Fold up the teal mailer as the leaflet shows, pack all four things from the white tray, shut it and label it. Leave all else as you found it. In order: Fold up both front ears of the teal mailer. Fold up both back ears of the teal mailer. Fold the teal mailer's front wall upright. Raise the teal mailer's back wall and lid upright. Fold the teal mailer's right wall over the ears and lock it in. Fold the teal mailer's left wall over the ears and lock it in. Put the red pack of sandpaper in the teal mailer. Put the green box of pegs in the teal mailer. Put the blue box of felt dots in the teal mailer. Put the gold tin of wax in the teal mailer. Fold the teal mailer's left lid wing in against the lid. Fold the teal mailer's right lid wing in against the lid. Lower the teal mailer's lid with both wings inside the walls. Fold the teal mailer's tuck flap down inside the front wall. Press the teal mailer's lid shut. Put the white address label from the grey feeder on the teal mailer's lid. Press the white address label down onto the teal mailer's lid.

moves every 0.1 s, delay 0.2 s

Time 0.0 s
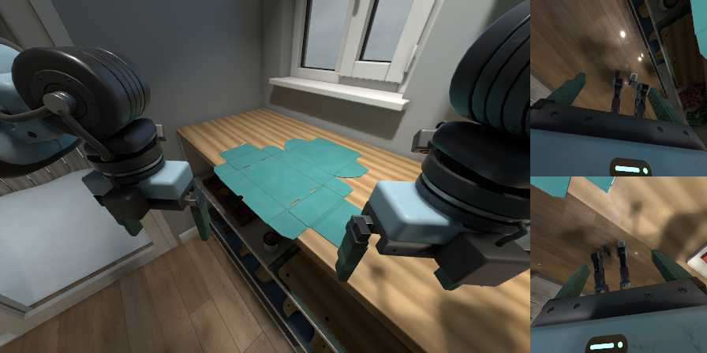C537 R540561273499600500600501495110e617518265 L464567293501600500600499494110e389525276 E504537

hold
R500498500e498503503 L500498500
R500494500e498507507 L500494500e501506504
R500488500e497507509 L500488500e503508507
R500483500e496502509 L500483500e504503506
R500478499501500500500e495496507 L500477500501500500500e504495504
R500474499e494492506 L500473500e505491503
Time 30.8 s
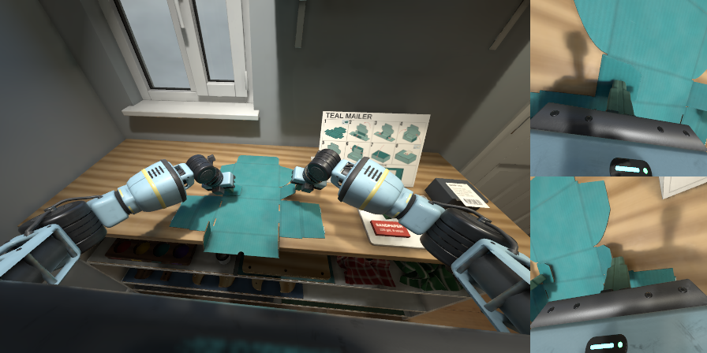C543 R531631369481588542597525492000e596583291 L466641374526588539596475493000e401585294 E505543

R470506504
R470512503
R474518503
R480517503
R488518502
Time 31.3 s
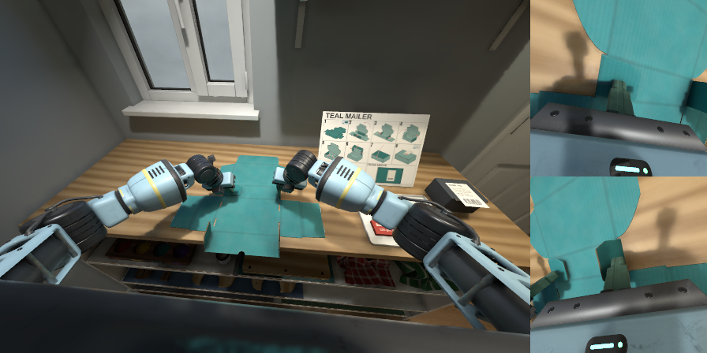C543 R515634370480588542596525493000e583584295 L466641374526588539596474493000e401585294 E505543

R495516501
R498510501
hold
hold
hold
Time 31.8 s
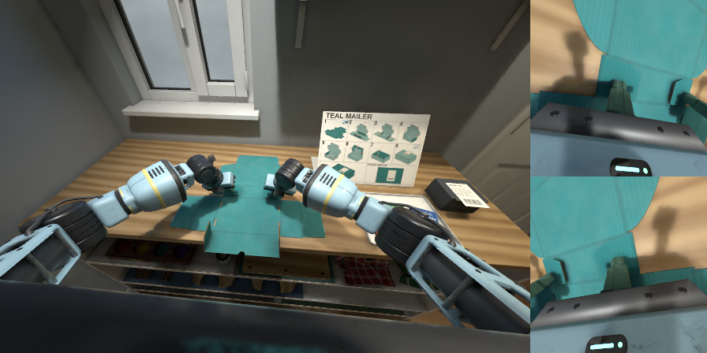C543 R509641370480588543596526493000e576587294 L467641374526588539596474493000e401585294 E505543

hold
R505493500e508494502 L491492500
R510482499 L481481500
R521474497 L471474501
R526475491 L471475497500501500500
R520475478500498499500 L485473488500503501500
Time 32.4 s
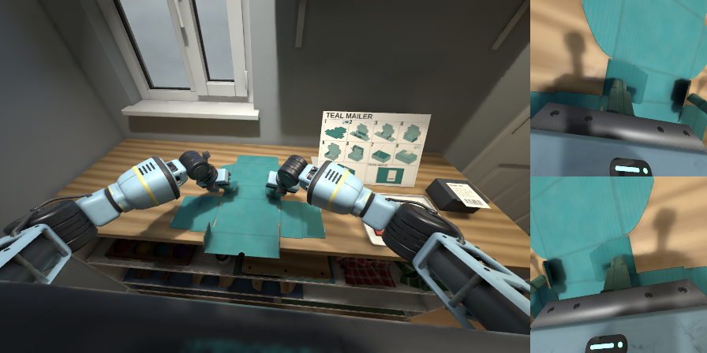C543 R511636369480588543596525493000e579585294 L461635373527588539596474493000e398583293 E505543

R508473468501494495500 L502470479500508504500
R500473465503486488500 L509477479501517508500
R497476467504479482500e509479505 L508487484501525512500
R491482467505476479500 L507494485501529514500
R487488466505475479500 L509496485501530514500e504488508
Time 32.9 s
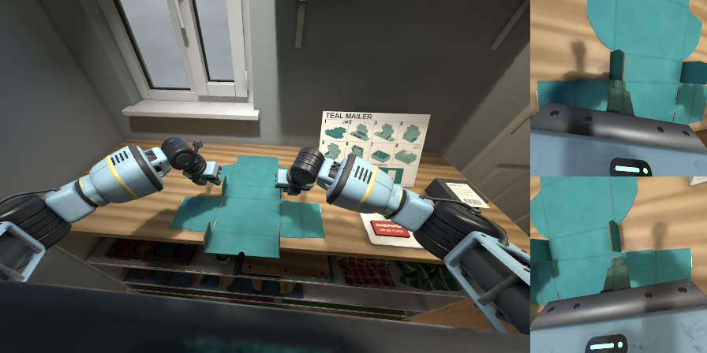C543 R518622356484589544599514508000e593581293 L458622366526590536595482475000e389577290 E505543

R483494464505475479500 L511501484501530513500
R482496465505475479500 L511503486502530513500
R480497465506475478500 L510508486502530514500
R480497464506476478500e476484511 L509510488501530514500
R479497464505476479500e472483510 L508513490501530514500
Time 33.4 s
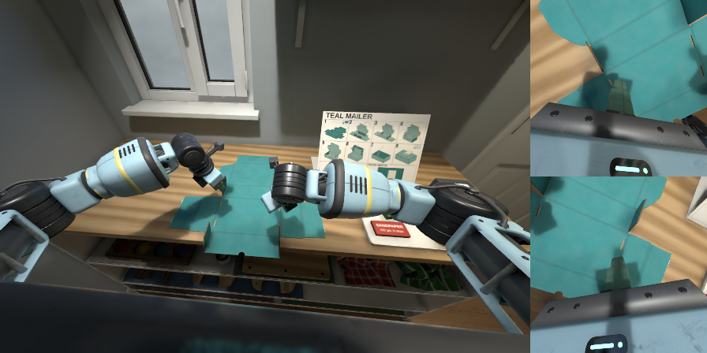C543 R511616337497587550582473551000e590572297 L463621357519595525568506427000e392572294 E505543

R479497464505476479500e469485509 L506516492502530514500
R478499463505476479500e464487508 L504518494502530514500
R478504464505476479500e461489506 L502520497501529513500
R478514469505477481500 L501526499501523510500
R480527475505480483500 L500533500501515507500
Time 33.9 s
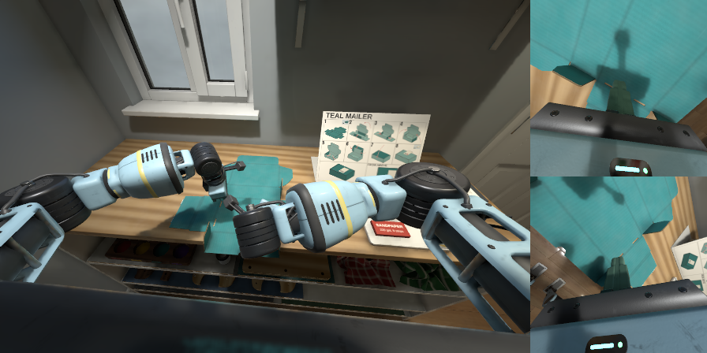C543 R499615317505579561535442573000e574564302 L466630353506598521514520403000e398571298 E505543

R484539481503488490500 L500535499500508504500
R488542485 L500527500
R493527491 L500515500
R498510497 L500510499
hold
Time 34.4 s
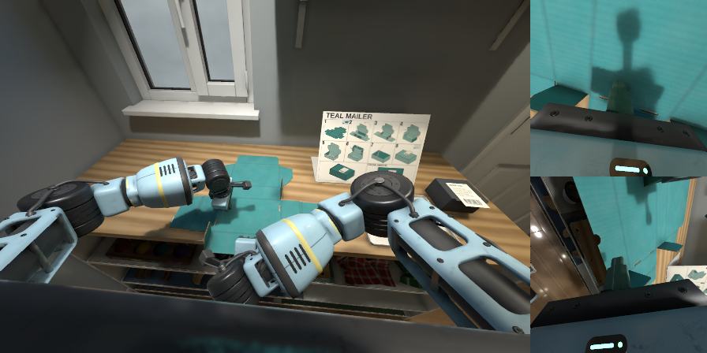C543 R491632305505574567505433574000e557569301 L467643354501598521493521402000e403576300 E505543

hold
hold
hold
R500499503
hold
R500499503
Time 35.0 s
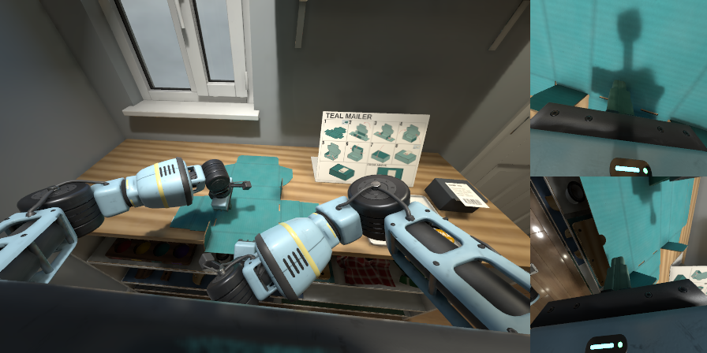C543 R491633305504574567505433574000e556571301 L466643354501598521493521403000e403576300 E505543

hold
R500499502500500499500
hold
R500508501500500500540e498501500
R501523500500499500540e498509498
R502530503500499500540e499513497
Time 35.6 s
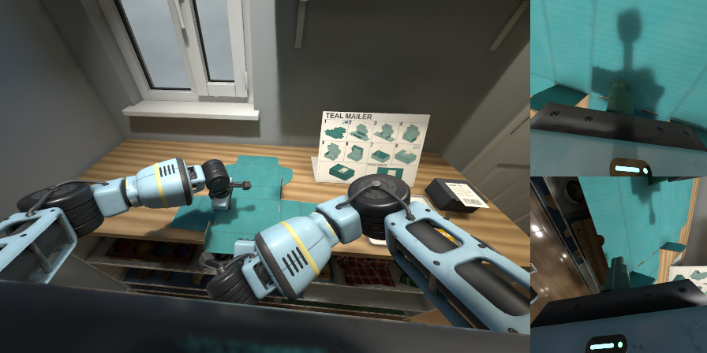C543 R491632305505574567505433574000e556571301 L466643354501598521493521403000e402576300 E505543

R502525509500500500534
R502515518
R502506525
R502497523497500501500
R501487513491500501500
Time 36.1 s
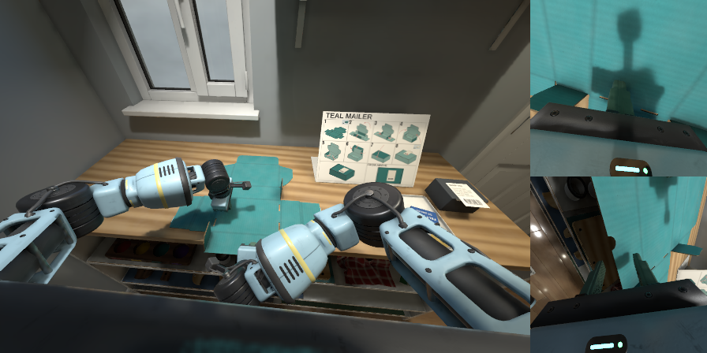C543 R491644308505574567504433574050e556575300 L466643353501598521493521403000e402576299 E505543

R501481507486500501500
R500481508483500502500
R500484511482500502500 L500510499
R500486514482500502500
R500491516482501502500e508490502
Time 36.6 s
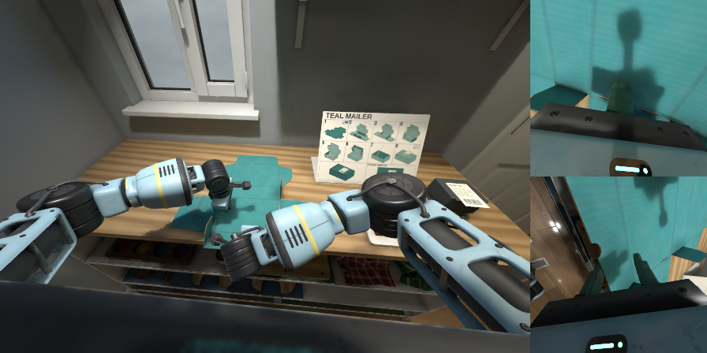C543 R492638315504585552505448585051e563569302 L466643353501598521493521403000e402576299 E505543

R500496518482501502500
R500501517482501502500
R500504514482501502500
R500505510484500501500
R500503507487500501500
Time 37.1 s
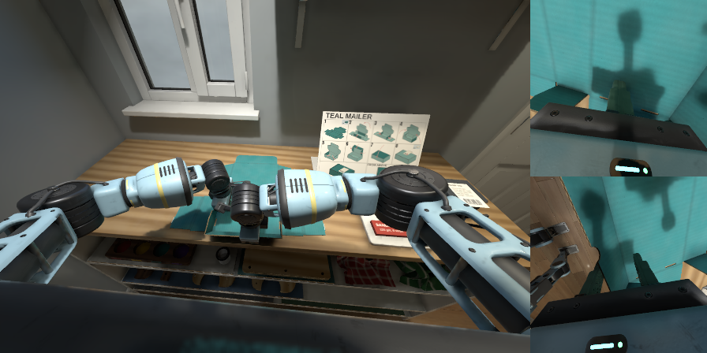C543 R492634322501598520506480598051e567566302 L467643354501598522494522403000e402576300 E505543

R501502504492501501500
hold
hold
R501501503500500499460
R501501503500500499460
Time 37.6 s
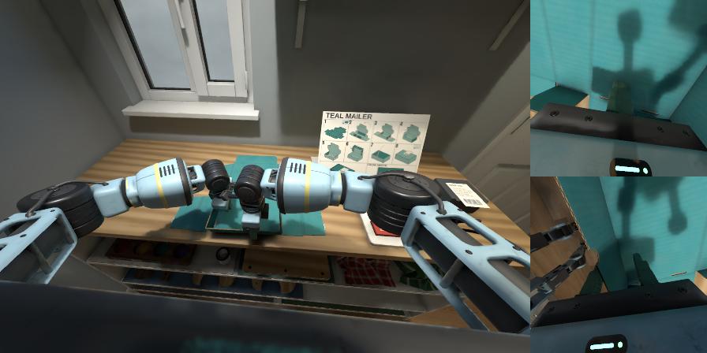C543 R492635324500600500506500600051e566569302 L467643354501598522494522403000e402576299 E505543

R501501502500500500460
R501502502500500500466
hold
hold
hold
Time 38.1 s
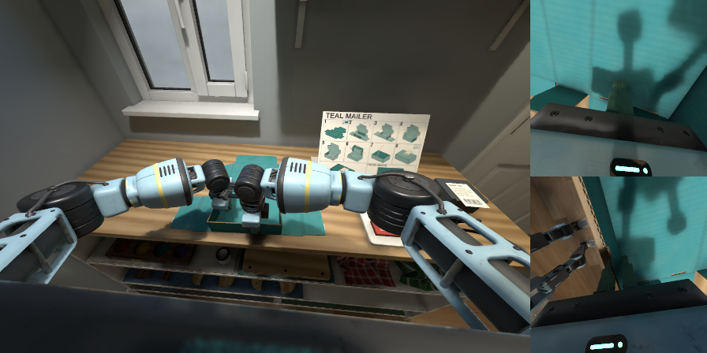C543 R492635324500600500506500600005e566568302 L467643354501598522493522403000e402576299 E505543

hold
R500506500 L498492490499500500540
R501509500 L497473481498500500540e486485497
R501510500 L497458480498500500540e485479498
L496455484498499500540e488479499
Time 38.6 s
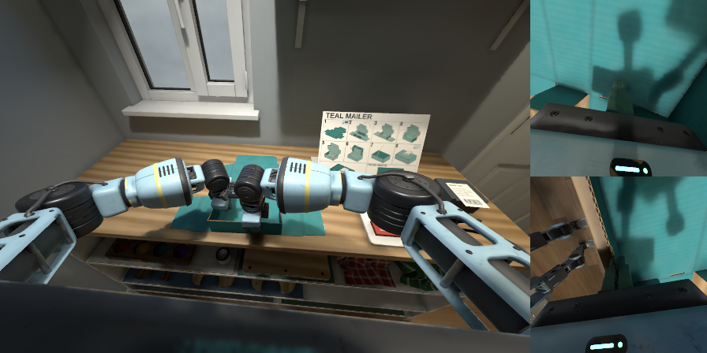C543 R492635324500600501505500600003e565568302 L466641351501598521493521402001e401576299 E505543

L494463500497499500540e494482501
L491470520497499500540
L490480537497499500537
L490491544497499500500
L490497547497499500500
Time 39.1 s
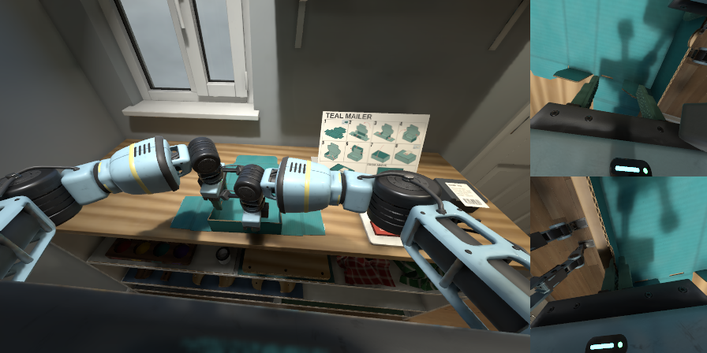C543 R492635325500600501505499600003e565568302 L464621349501598518494518402073e397566300 E505543

L490502545498499500500
L493518535499499500500
L496535523
L499546513500500501500
L500546507e512517501
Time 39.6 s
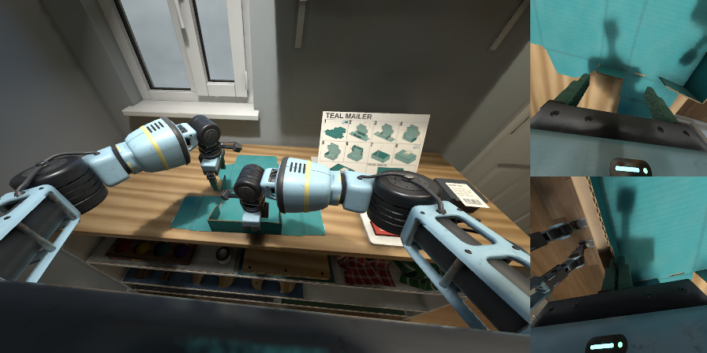C543 R492635325500600501505499600003e565568302 L458621371501599512496512401096e408565305 E505543

L500530503e506510500
hold
hold
hold
hold
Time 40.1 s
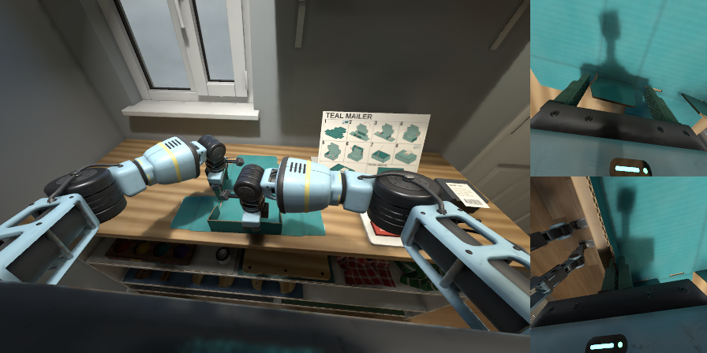C543 R492635324500600501505499600003e566568302 L458638374500599512496512401096e413572306 E505543

hold
L499502502
L499503502
hold
L500501501
hold
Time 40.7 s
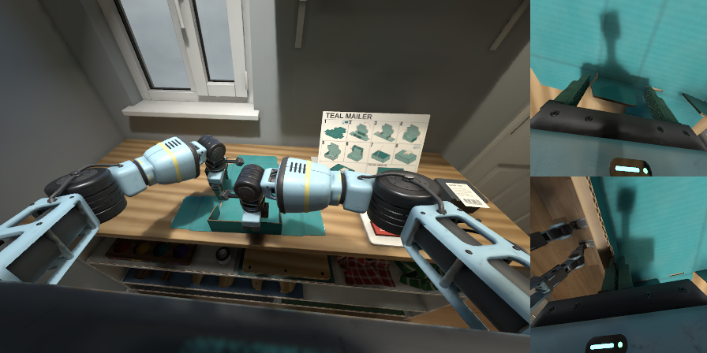C543 R492635325500600501505499600002e565568302 L458638375500599513496513401096e413572306 E505543

hold
L500500494
L500497488
L499490486499500500500
L500484485497500500500
L500482481496501500500
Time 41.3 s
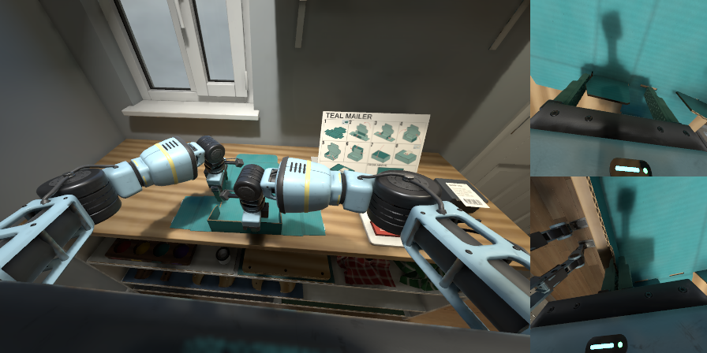C543 R492635324500600501505499600003e565568302 L458637372500599513496513401097e411572305 E505543

L500482477496501500500
L499485473495500500500
L499489472494500500500
L499493473494501500500
L499498474494501500500
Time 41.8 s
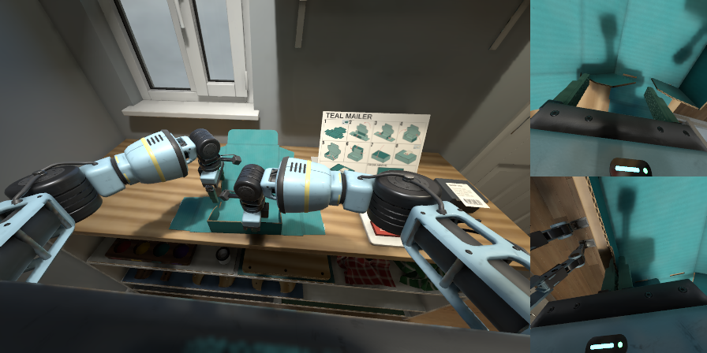C543 R492635324500600500504500600003e566569302 L458627361500600508496508400097e403568302 E505543

L499501475494500500500
L500502477494500500500e493498496
L499504479
L499505483
L499509489
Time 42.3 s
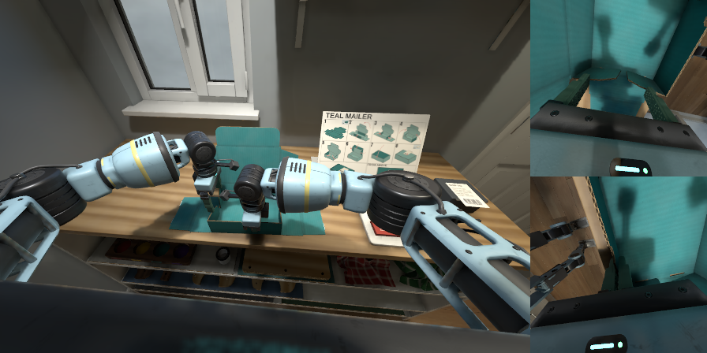C543 R492635324499600500504500600003e566569302 L458625349500600501496501400096e398567300 E505543

L500510495498500500500
L500510497
L500510497
hold
hold
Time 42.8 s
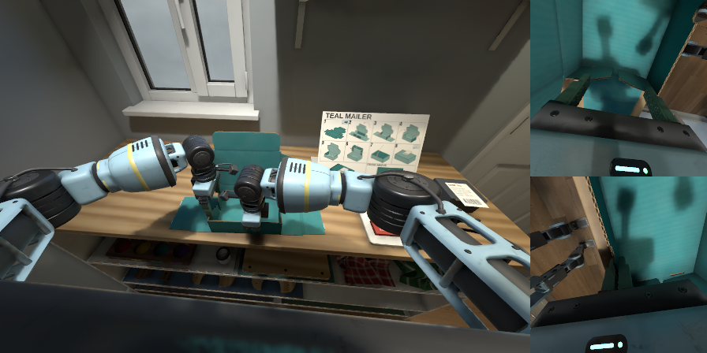C543 R492635325500600501504499600003e565569302 L457626345500600500496500400095e395568298 E505543

R501510501499502499540
R501510501499502499540
R501510501499503499540
R499500501500502500540
R499499501500501500527
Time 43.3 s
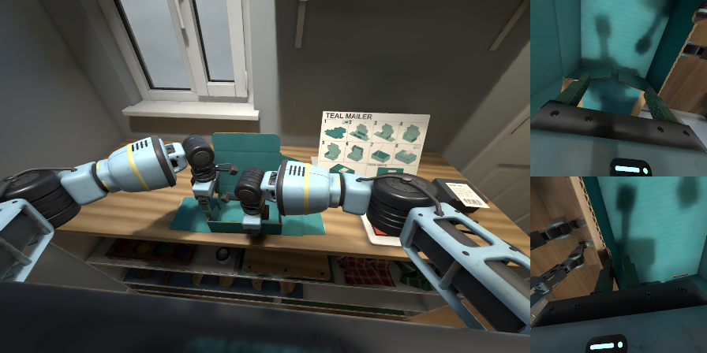C543 R492638324500600500505500600025e565570301 L457626344500600499496499400096e396568298 E505543

hold
hold
R500500500
R500494500
R500483500
R500475501
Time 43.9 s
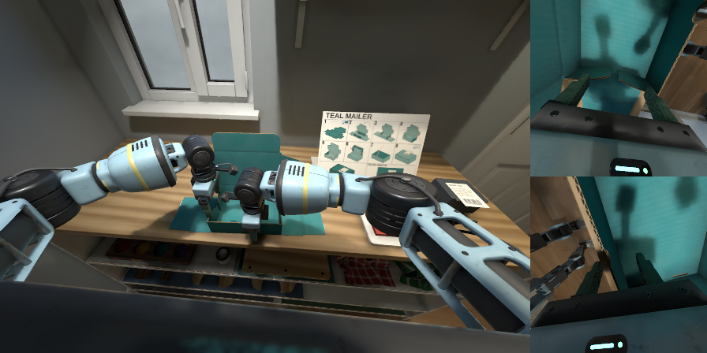C543 R492638324500600500507500600059e565570302 L457626344500600499496499400096e396568298 E505543

R499473501
R506473506500501500500
R518472516500504501500e517482503
R530477523502512503500e529485500
R540488522505523505500e541494496
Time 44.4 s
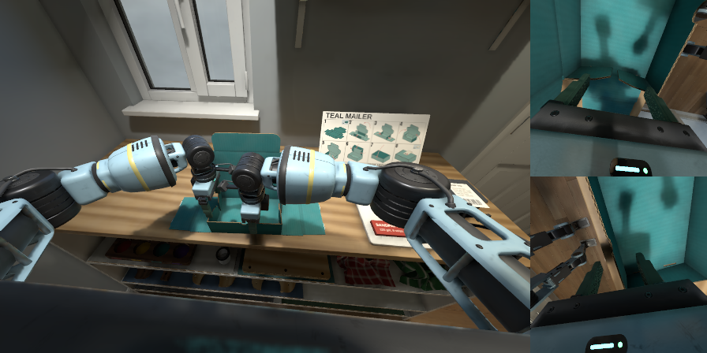C543 R493625325500600501507499600059e567563303 L458626344500600499496499400096e396568298 E505543

R545495519506530506500e547499492
R547499517506531506500
R546499517506531506500
R545500515506531506500
R545502512507532505500
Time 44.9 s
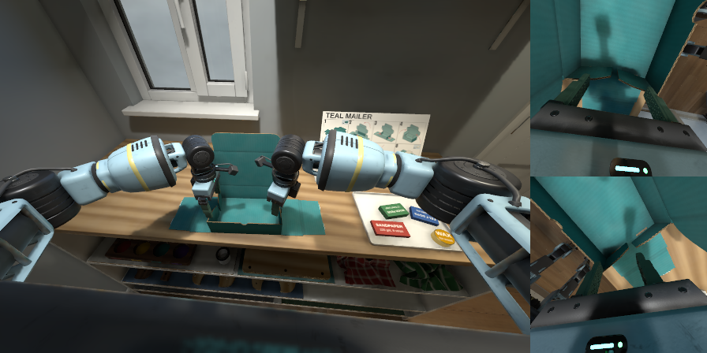C543 R514618336494599511548494588059e589560300 L457626344500600499496499400096e395568298 E505543

R545504509507532505500
R545507505506531506500
R545509502506531506500e533505477
R543510500507531506500
R542510500507532506500
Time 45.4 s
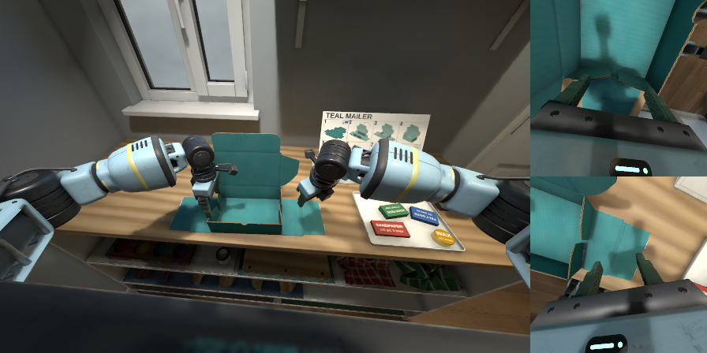C543 R539619342494596526589493544059e610563290 L457626344500600499496499400096e396568298 E505543

R542515501505526504500
R542520505503514502500
R533529507
R518541505500501500500e503514492
R506542502e497515499
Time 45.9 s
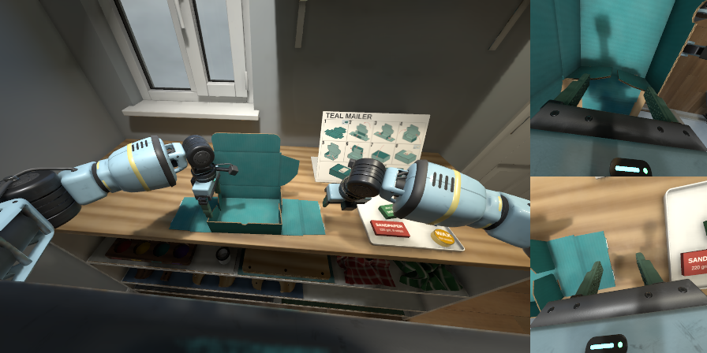C543 R562626344501593537600500498059e624567278 L457626344500600499496499400096e396568298 E505543

R500532501e496513501
R499519501e497508500
R499508500
hold
hold
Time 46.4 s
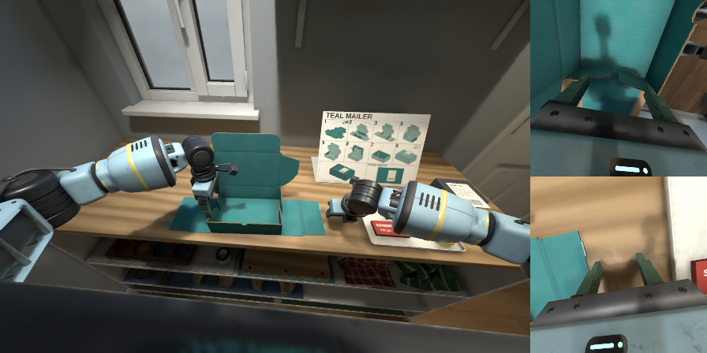C543 R567643345501593537600500497059e624573276 L457626344500600499496499400096e396568298 E505543

R490502502
R482500503 L500510500
R483500503
hold
hold
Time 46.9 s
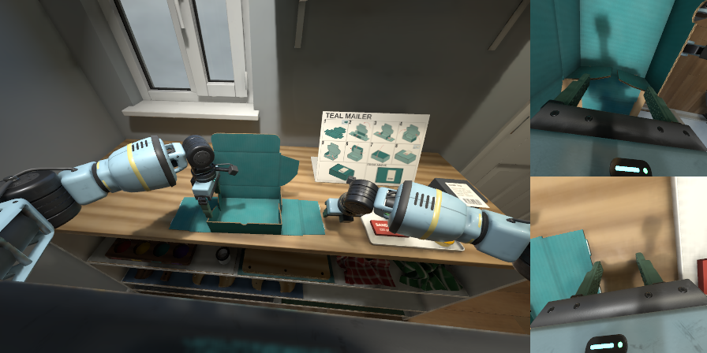C543 R563643345501593537600500497059e622574278 L457626344500600499496499400096e395568298 E505543

R496500502
R495500502
hold
hold
R496494501500499505500
